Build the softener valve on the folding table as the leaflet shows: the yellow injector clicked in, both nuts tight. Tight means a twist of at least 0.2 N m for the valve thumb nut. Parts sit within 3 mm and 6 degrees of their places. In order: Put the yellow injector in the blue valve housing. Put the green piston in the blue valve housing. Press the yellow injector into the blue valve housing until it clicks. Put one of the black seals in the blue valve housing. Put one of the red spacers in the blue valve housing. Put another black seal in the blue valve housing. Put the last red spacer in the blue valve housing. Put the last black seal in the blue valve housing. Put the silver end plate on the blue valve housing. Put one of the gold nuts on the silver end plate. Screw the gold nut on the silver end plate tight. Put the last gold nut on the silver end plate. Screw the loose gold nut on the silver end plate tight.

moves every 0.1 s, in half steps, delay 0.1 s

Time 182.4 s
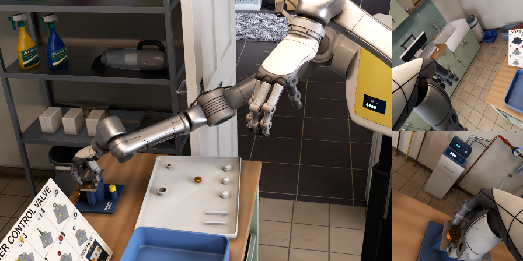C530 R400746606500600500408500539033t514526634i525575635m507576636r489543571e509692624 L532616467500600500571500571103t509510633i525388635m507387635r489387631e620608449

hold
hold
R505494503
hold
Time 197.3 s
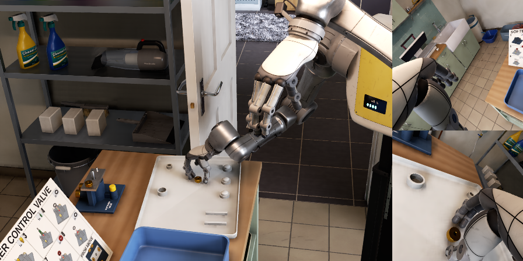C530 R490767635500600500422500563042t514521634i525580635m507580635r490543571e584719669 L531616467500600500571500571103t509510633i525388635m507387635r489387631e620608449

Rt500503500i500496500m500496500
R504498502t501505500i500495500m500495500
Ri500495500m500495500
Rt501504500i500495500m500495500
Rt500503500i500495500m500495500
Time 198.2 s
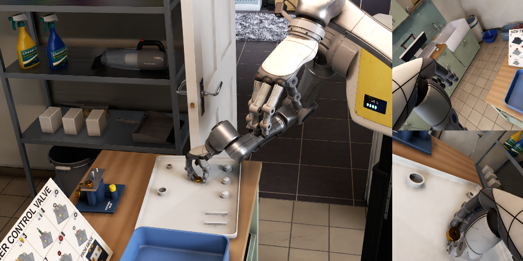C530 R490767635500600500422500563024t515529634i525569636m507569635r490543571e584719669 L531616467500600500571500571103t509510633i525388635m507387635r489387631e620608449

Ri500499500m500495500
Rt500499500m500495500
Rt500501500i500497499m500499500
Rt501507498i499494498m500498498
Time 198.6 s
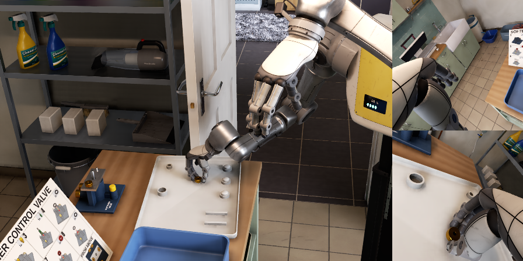C530 R490767635500600500422500563021t515529634i526568636m507564636r490543571e584719669 L531616467500600500571500571103t509510633i525388635m507387635r489387631e620608449

Rt501513497i499493498m500497497r500500497
Rt501512497m500496498
Rt501511498r500500497
R503492499t501511498r500500497
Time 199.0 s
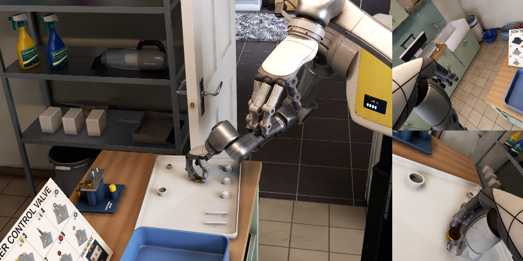C530 R490767635500600500422500563018t515531634i526566635m507564635r490543568e584719669 L531616467500600500571500571103t509510633i525388635m507387635r489387631e620608449

R503482499500498500500t501511497i499493498r500500497
R500466500500496500500t501511497r500500497
R495448502500492500500t501512497m500495498r500500497
R476436499500490500500t501512497r500501497e462480519
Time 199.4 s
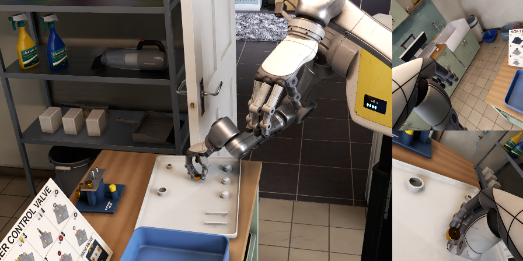C530 R490763635500600500421500561018t515531634i526566636m507564635r490543565e583718670 L531616467500600500571500571103t509510633i525388635m507387635r489387631e620608449

R450430498500488500500t501512497
R427432495500486500500t501513497i498492498r499501498
R412442493500484500500t501513497m499495498r499501499
R408450493500484500500t501514496r499501499
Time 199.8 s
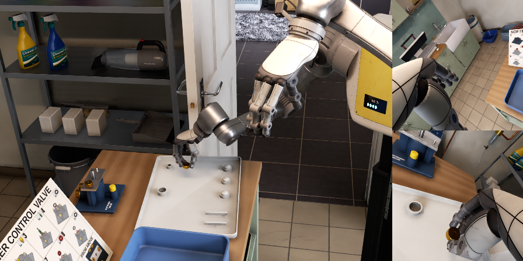C530 R478750634500600500416500554018t515531634i526567636m507564635r489544562e573714673 L531616467500600500571500571103t509510633i525388635m507387635r489387631e620608449

R405454493499484502500t501514496i499491497r500502499e413468495
R405458493499484502500t501514496m500494498
R402462494499484502500t501514496
R402464494499484502500t501514496
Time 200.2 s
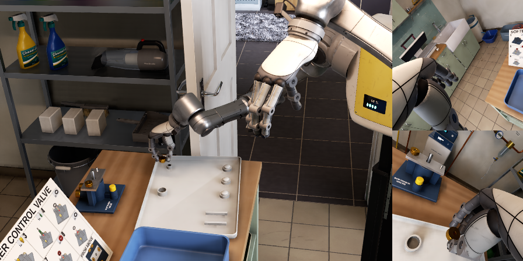C530 R458741632501600500410501544018t515532634i526566636m507564635r489546560e555708672 L531616467500600500571500571103t509510633i525388635m507387635r489387631e620608449

R401466494499484502500t501514496
R402470492499484502500t501514496
R402474492501486503500t501514496
R401478494501486503500t501514496
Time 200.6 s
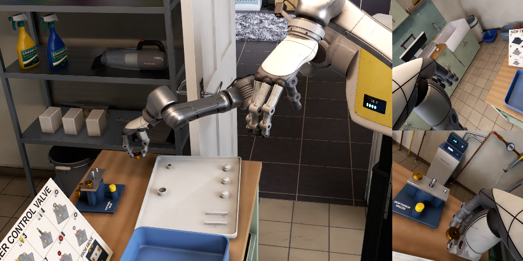C530 R437736631501600499406502533017t515531634i526566636m507564635r489546560e539701667 L531616467500600500571500571103t509510633i525388635m507387635r489387631e620608449

R398484494501484503500t501514496
R401494494498484504500t501514496
R405504493498486504500t501514496
R420514494500488504500t501514496
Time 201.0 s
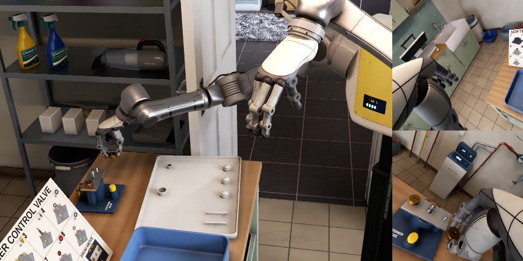C530 R416734629502600499403502523017t515531634i526566636m507563635r489546560e524693658 L531616467500600500571500571103t509510633i525388635m507387635r489387631e620608449

R440526495501490503500t501514496
R466528497501492503500t501514496
R487524498501494503500t501514496
R500514500t501514496
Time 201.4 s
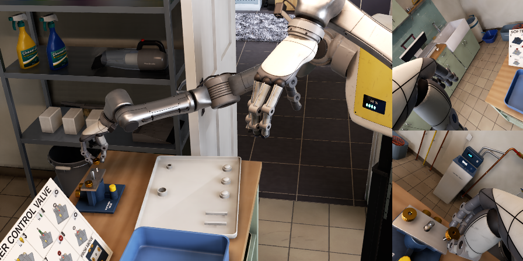C530 R404739628502600499401502516017t515531634i526566636m507563635r489546560e515689647 L531616467500600500571500571103t509510633i525388635m507387635r489387631e620608449

R504506500t501512497i498492498m500496498
Rt501510498i498493498m500497499
R504500500499500502500t501510498
Rt501510498
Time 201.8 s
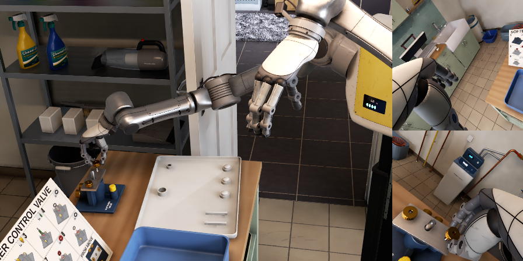C530 R404740628501600500401501515018t515531634i526567636m507564635r489546560e515690646 L531616467500600500571500571103t509510633i525388635m507387635r489387631e620608449

Rt501510497
hold
R503500504502500501500
R503502504
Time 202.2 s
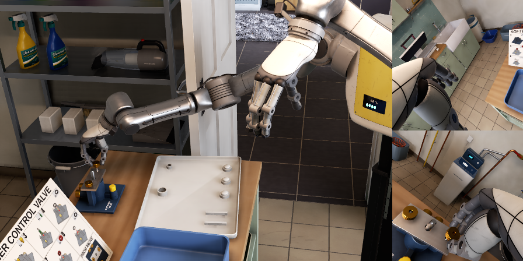C530 R404741628500600499401500515018t515531634i526567636m507564635r489546560e516690647 L531616467500600500571500571103t509510633i525388635m507387635r489387631e620608449

R503506504
R504506502
R504506500
R504506500
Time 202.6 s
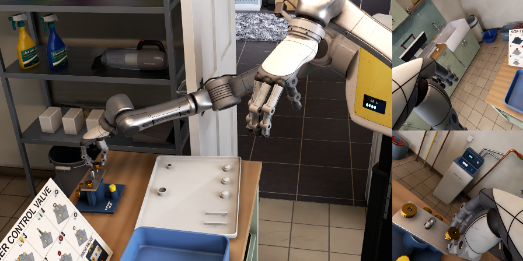C530 R404743629500600500401500515018t515531634i526567636m507564635r489546560e516691646 L531616467500600500571500571103t509510633i525388635m507387635r489387631e620608449

R504508500
R504508500t501511498m500497498
R504506500t501511498m500496498
R504506500t501510498m500497498
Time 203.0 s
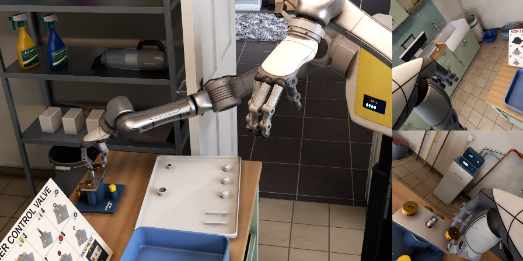C530 R404745629500600500401500515018t515532634i526567636m507564635r489546560e516691646 L531616467500600500571500571103t509510633i525388635m507387635r489387631e620608449

R504506500t501511497i499492497m499496498
R504506500t501513496i499491497
Rt501514496m500495498
Rt501514496
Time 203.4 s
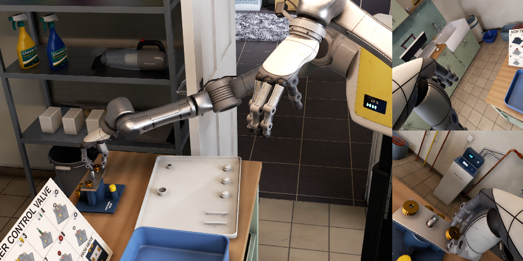C530 R404745629500600500401500515017t516532634i526567636m506563635r489546560e516692645 L532616467500600500571500571103t509510633i525388635m507387635r489387631e620608449

Rt501514496i498491497
R503498499500500500500t501514496
Rt501514496
Rt501514496
R504498500t501514496
Rt501514496i498491498m499496499
Rt501514496
Rt501511497i498493498m500497499
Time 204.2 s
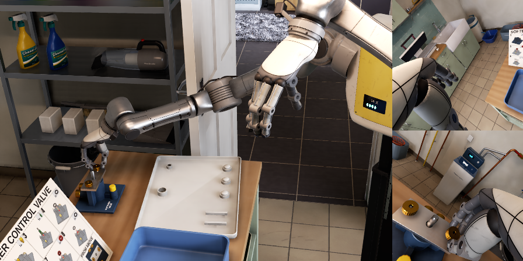C530 R404745629500600500401500515017t515532634i526567636m507563635r489546560e516692645 L531616467500600500571500571103t509510633i525388635m507387635r489387631e620608449

Rt500504499i500498499m500499499
R504498500t500499500i500500499m501500500
Ri500501500m500501500
Rt500499500
Rt500499500i500501500m500501500
Rt500497500i500503500m500503500
Rt499495500i500507500m500509500r500499503
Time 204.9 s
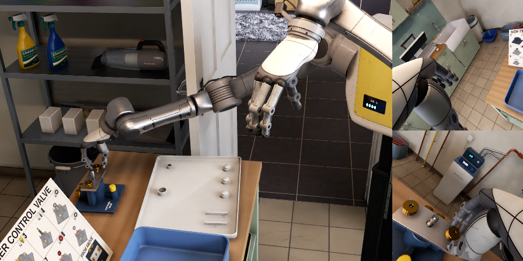C530 R404745629500600500401500515021t515530634i526569636m507565635r489546560e516692645 L531616467500600500571500571103t509510633i525388635m507387635r489387631e620608449

Rt499496500i500506500m500510500r500498506
Rt500499500i500503500m500507500r500497507
Rt500501500m500502500r500498507
Ri499499500r500499505
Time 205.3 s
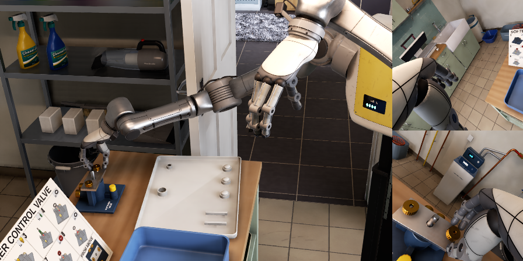C530 R404745629500600500401500515033t515526634i526575636m507575635r489544567e516692645 L531616467500600500571500571103t509510633i525388635m507387635r489387631e620608449

hold
R507498508
R507502517r500500501
R496502522
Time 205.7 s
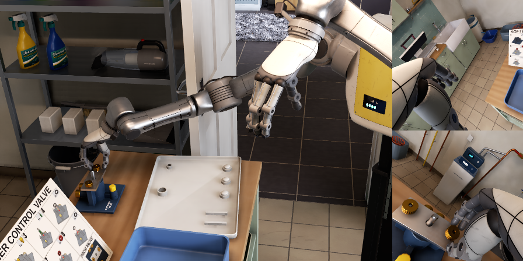C530 R404746630500600500401500515031t515527634i525574636m507574635r489543571e516692646 L531616467500600500571500571103t509510633i525388635m507387635r489387631e620608449

R482498518
R484496492
R494496468
R496496454
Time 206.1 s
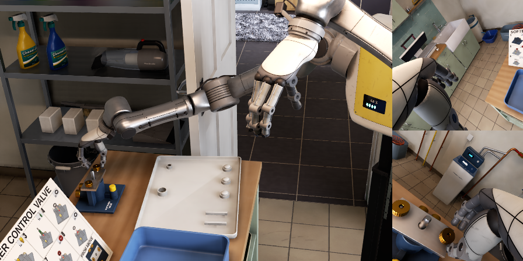C530 R401746631500600500401500515033t514525634i525574636m507574635r489543571e514690644 L531616467500600500571500571103t509510633i525388635m507387635r489387631e620608449

R498496450t501504500
R521496461t501508499
R546496483
R545498513t500502500
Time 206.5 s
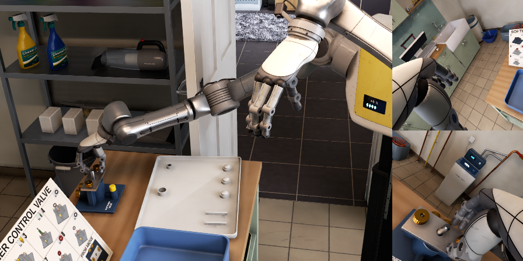C530 R403746623500600500401500515031t515527634i525574636m507574635r489543571e514692640 L531616466500600500571500571103t509510633i525388635m507387635r489387631e620608449

R526498537t500499500
R516498550
R514500549m499492498
R489498537i499496499m499492498
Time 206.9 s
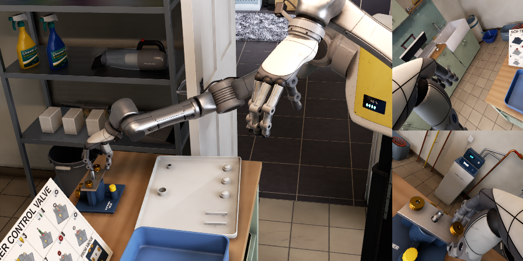C530 R407746629499600500401499515035t515527634i527580637m507577636r489543571e519694648 L531616467500600500571500571103t509510633i525388635m507387635r489387631e620608449

R462498519i499492498m500498499
R463496489i499495499m500501501
R484496465i500499500m500502501
R495496455i500501500
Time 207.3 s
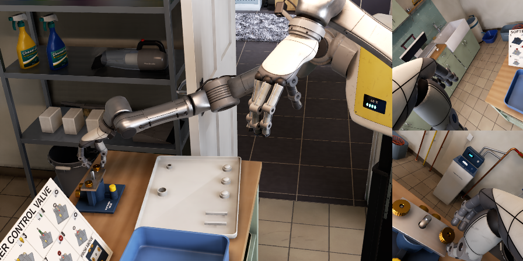C530 R401746631500600500401500515032t514525634i525573635m507574635r489543571e514690644 L531616467500600500571500571103t509510633i525388635m507387635r489387631e620608449

R497496452
R520498463t501507500i500501500
R546498483t501506500
R545498513t500502500
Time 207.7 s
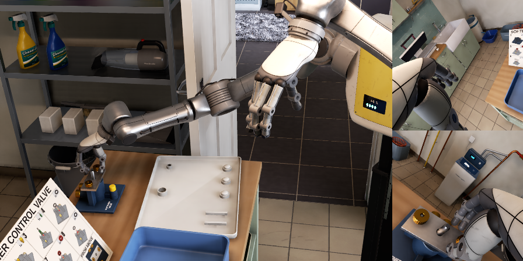C530 R403746623500600500401500515031t515527634i526574635m507574635r489543571e514692640 L531616466500600500571500571103t509510633i525388635m507387635r489387631e620608449

R526496537t500499500
R516498550t500499500
R512500548m499491498
R488498539m499492498
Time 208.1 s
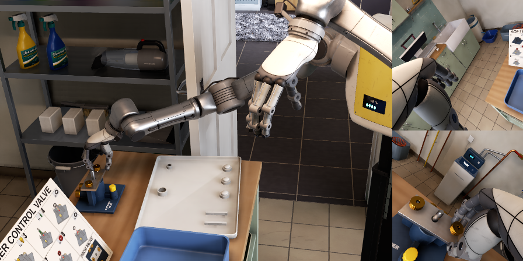C530 R407746629499600500401499515035t515527634i527580636m507577636r489543571e519694648 L531616467500600500571500571103t509510633i525388635m507387635r489387631e620608449

R463498522i498492499m500498499
R463496489m500501500
R482496464i500499500
R494496453
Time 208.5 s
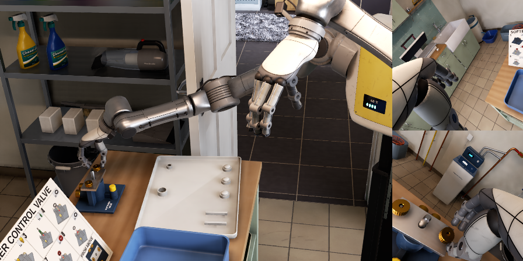C530 R401746631500600500401500515032t514525635i525573635m507574635r489543571e514691643 L531616467500600500571500571103t509510633i525388635m507387635r489387631e620608449

R497496452
R522496464t501507499i500501500
R548498484t501506499e528522534
R545498513t500501500
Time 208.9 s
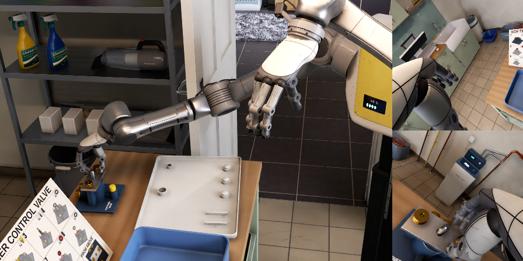C530 R403746623500600500401500515031t515527634i525574635m507574635r489543571e514692640 L531616466500600500571500571103t509510633i525388635m507387635r489387631e620608449

R524496537
R516498550
R511498550m499491498
R488498539m500491498
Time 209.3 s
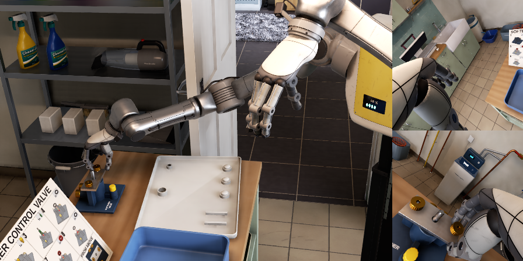C530 R407746629499600500401499515036t515527634i527580636m507578636r489543571e519694648 L531616467500600500571500571103t509510633i525388635m507387635r489387631e620608449

R463498522i498492499m500497499
R464496491m500501500
R482496464i500499500
R494496453
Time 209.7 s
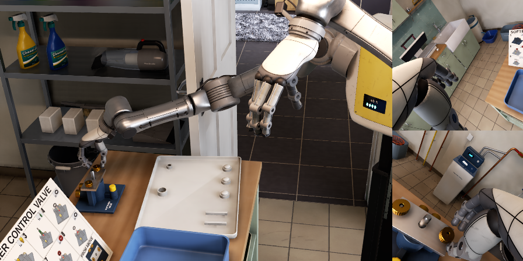C530 R401746631500600500401500515031t514526635i525573635m507573635r489543571e514690644 L531616467500600500571500571103t509510633i525388635m507387635r489387631e620608449

R497496452
R519496465t501507499
R547498485t501505499i500501500
R547498514t500501499
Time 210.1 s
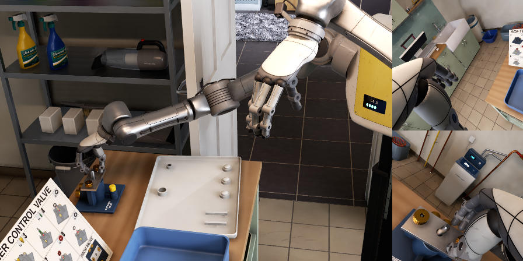C530 R403746623500600500401500515031t515527634i525574635m507574635r489543571e514692640 L531616466500600500571500571103t509510633i525388635m507387635r489387631e620608449

R524496537t500499500
R514498549
R514500549m499491498
R502498537m499492498
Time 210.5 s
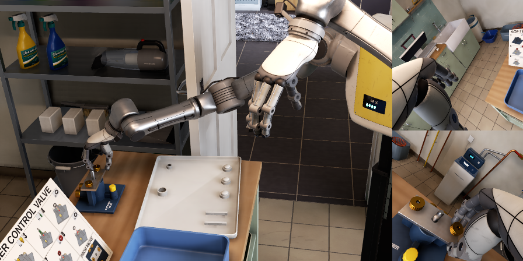C530 R407746629499600500401499515036t515527634i527580636m507577636r489543571e519694648 L531616467500600500571500571103t509510633i525388635m507387635r489387631e620608449

R489498519i499492499m500498500
R487496505i499492499m500501500
Ri500498500
R500496500m500501500
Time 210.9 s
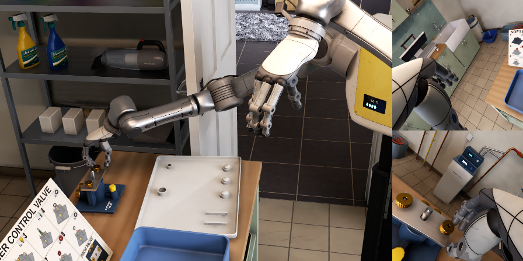C530 R405746633500600500401500515030t515527634i525573635m507573635r489543571e518692648 L531616467500600500571500571103t509510633i525388635m507387635r489387631e620608449

Ri500502500
R501496503
R489498504
R479496501
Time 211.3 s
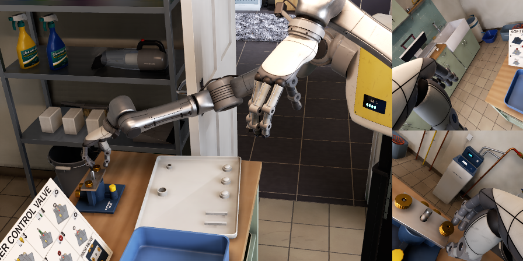C530 R404746633500600500401500515031t515527634i525574635m507574635r489543571e517692647 L531616467500600500571500571103t509510633i525388635m507387635r489387631e620608449

R482496482500500500500
R493496465
R496496454
R498496450t501505499
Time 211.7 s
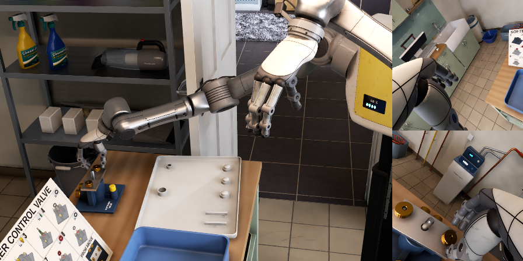C530 R401746630501600500401500515036t514522635i525574635m507574635r489543571e514690642 L531616467500600500571500571103t509510633i525388635m507387635r489387631e620608449

R520496463t501508499
R546496483500500500500t501507499
R545498513t500501500
R524496537e514498531
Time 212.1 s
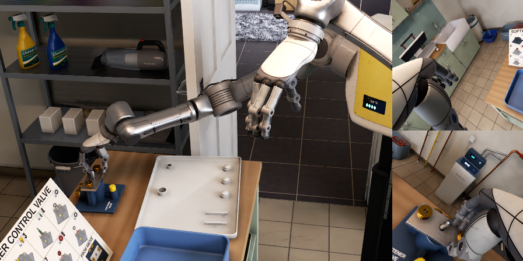C530 R405746623500600500401500515031t515528634i525574635m507576636r489543571e516693642 L531616466500600500571499571103t509510633i525388635m507387635r489387631e620608449

R516498548
R514500549t500499500m499492498
R489500537m500493498
R461500521i499492499m500498500
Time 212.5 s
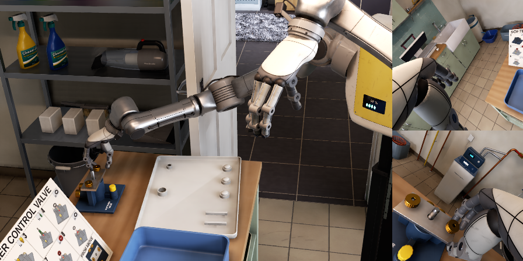C530 R407746631500600500401500515033t515528634i526580636m507574635r489543571e519693649 L531616467500600500571500571103t509510633i525388635m507387635r489387631e620608449

R462494490m500501500
R484494465i500499500m500502501
R495496455
R497496452
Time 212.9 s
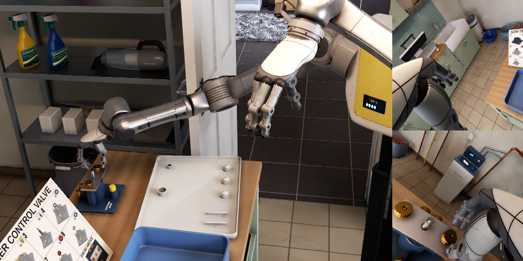C530 R401746629501600500401501515036t514522634i526573635m507574635r489543571e514690642 L531616467500600500571500571103t509510633i525388635m507387635r489387631e620608449

R520496463t501507499i500501500
R547496481t501507500
R545498513t500502500
R524498537
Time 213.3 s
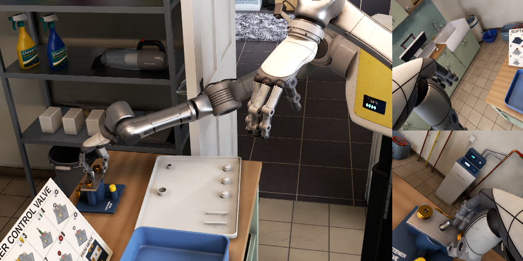C530 R406746623500600500401500515031t515528634i526574635m507577636r489543571e516693643 L531616466500600500571500571103t509510633i525388635m507387635r489387631e620608449

R514498549t500499500
R511498550m499492498
R488498539m499492498
R463500522i498493499m500498499
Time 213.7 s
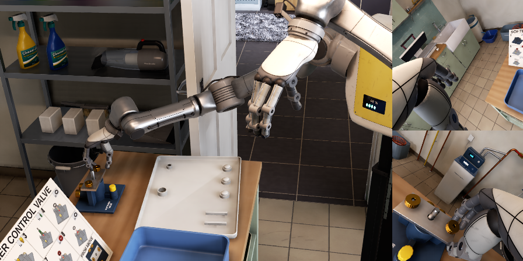C530 R407746631500600500401500515033t515528634i527580636m507574635r489543571e519693649 L531616467500600500571500571103t509510633i525388635m507387635r489387631e620608449

R465496490
R484496465i500499500m500502500
R493496454
R495496451
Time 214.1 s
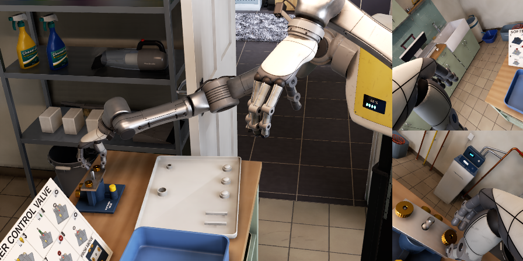C530 R401746629501600500401501515035t514522635i525574635m507574635r489543571e514690642 L531616467500600500571500571103t509510633i525388635m507387635r489387631e620608449

R520496463t501507499
R546496483t501507499
R544498515t500501500
R524498538
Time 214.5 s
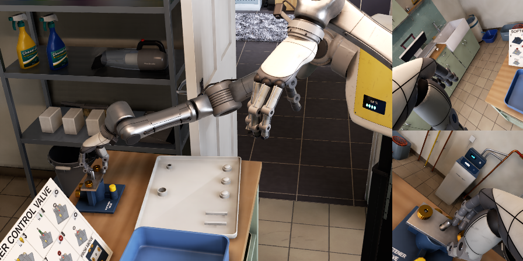C530 R405746623500600500401500515031t515528634i526574635m507576635r489543571e516693642 L531616466500600500571500571103t509510633i525388635m507387635r489387631e620608449

R516498550m500495499
R512498548m499492499
R488498539m500493499
R463500522i498493499m500498500
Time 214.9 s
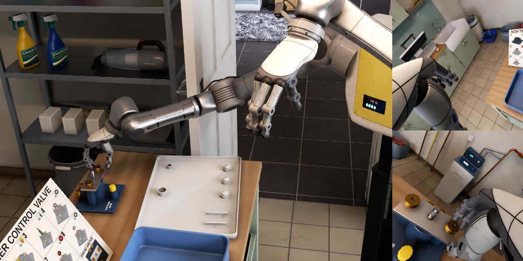C530 R407746631500600500401500515033t515527634i527580636m507574635r489543571e519694649 L531616467500600500571500571103t509510633i525388635m507387635r489387631e620608449

R465496490m500501500
R484496465
R493496454i500501500
R497496452
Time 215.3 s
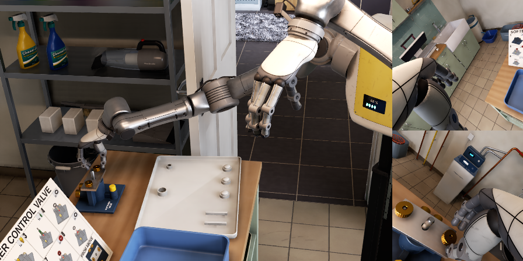C530 R401746630501600500401501515035t514522635i525573635m507574635r489543571e514690642 L531616467500600500571500571103t509510633i525388635m507387635r489387631e620608449

R520498463t501507499e507510499
R546498483t501507499
R545498513t500502500
R524496538t500499500
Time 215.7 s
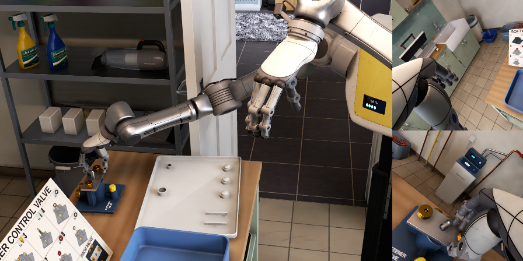C530 R406746623500600500401500515031t515528634i525575635m507576636r489543571e516693643 L531616466500600500571500571103t509510633i525388635m507387635r489387631e620608449

R516496550
R511498550t500499500m499492498
R486498538i499496500m499492498
R461498521i499492499m500498499
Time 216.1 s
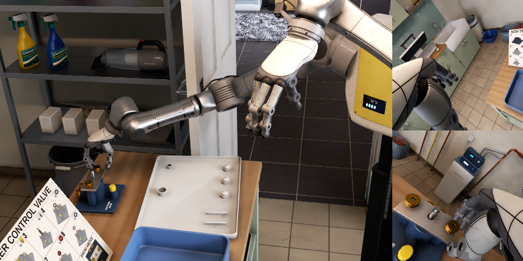C530 R407746631500600500401500515034t515527634i526580636m507574635r489543571e519693649 L531616467500600500571500571103t509510633i525388635m507387635r489387631e620608449

R465496490m500501500
R484496465i500499500
R493496454i500501500
R496494454
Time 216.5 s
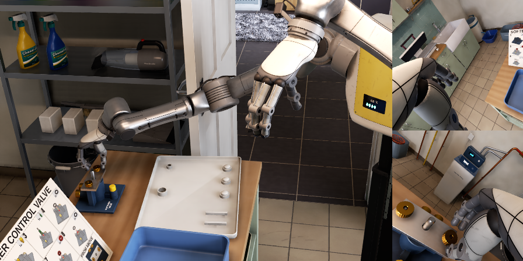C530 R401746629501600500401501515036t514522635i526573635m507574635r489543571e514690642 L531616467500600500571500571103t509510633i525388635m507387635r489387631e620608449

R522496464t501508499
R546496483t501507499
R544498515t500502500
R524496538t500499500
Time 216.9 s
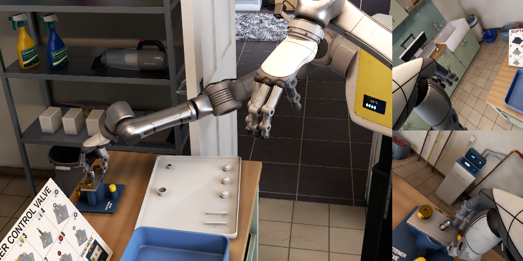C530 R406746623500600500401500515031t515528634i526574635m507577635r489543571e516693643 L531616466500600500571500571103t509510633i525388635m507387635r489387631e620608449

R516498550
R514500549m499491498
R500498536m499492499
R486498520i498492499m500498500
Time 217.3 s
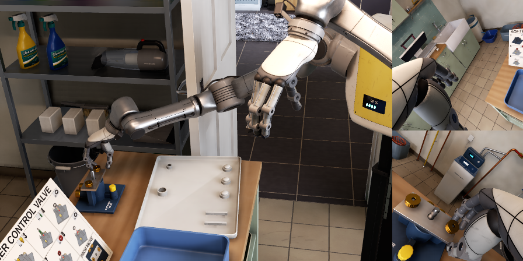C530 R407746631500600500401500515034t515527634i527581636m507574635r489543571e519693649 L531616467500600500571500571103t509510633i525388635m507387635r489387631e620608449

R487496505i499492499m500501500
R496498500i500498500
R502498501i500501500
hold
